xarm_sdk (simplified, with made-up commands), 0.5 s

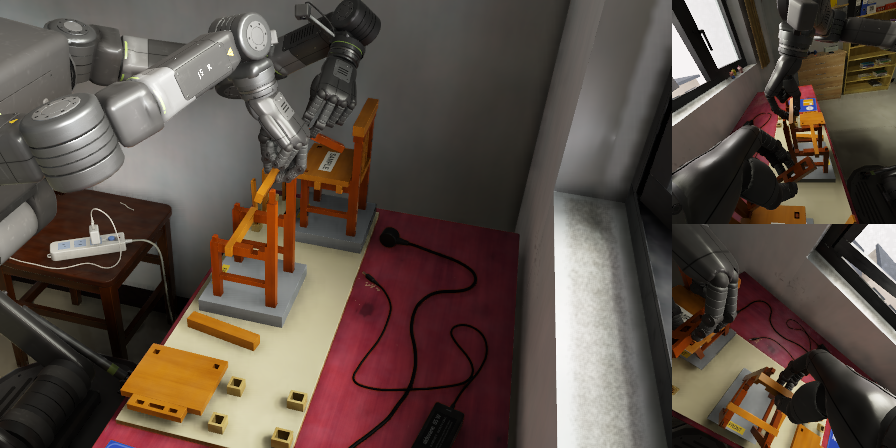R 509 52 266, -28 -1 -96, 96 0 -28, 6, tips 15 41 123, 23 62 125, 6 63 125, -10 41 57, -20 37 57. L 518 207 267, -38 -25 -89, -36 92 -11, 13, tips 14 -26 125, 24 -53 124, 5 -53 124, -10 -42 57, -20 -35 60. Base. Camera 830 -885 841, -18 80 -57, 97 25 5
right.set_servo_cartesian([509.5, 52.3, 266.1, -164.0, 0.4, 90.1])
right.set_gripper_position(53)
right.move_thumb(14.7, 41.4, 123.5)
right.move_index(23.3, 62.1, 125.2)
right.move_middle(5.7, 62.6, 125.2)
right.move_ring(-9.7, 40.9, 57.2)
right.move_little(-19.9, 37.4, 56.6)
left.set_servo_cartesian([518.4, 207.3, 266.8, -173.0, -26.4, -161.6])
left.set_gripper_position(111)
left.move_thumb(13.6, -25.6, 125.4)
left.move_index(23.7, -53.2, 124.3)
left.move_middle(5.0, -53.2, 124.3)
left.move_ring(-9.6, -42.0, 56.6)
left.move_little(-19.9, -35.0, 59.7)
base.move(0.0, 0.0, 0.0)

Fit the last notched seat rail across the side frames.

right.set_servo_cartesian([506.7, 53.9, 191.6, -163.9, 0.4, 90.1])
right.set_gripper_position(0)
right.move_thumb(18.1, 64.4, 113.1)
right.move_index(21.4, 46.1, 119.4)
right.move_middle(5.5, 49.1, 119.1)
right.move_ring(-9.9, 40.5, 57.5)
right.move_little(-19.1, 37.9, 56.6)
left.set_servo_cartesian([518.1, 207.3, 267.0, -173.0, -26.3, -161.6])
left.set_gripper_position(2)
left.move_thumb(15.4, -42.6, 121.3)
left.move_index(21.8, -45.0, 120.8)
left.move_middle(5.6, -44.5, 120.0)
left.move_ring(-9.7, -42.0, 56.3)
left.move_little(-19.3, -35.1, 59.9)
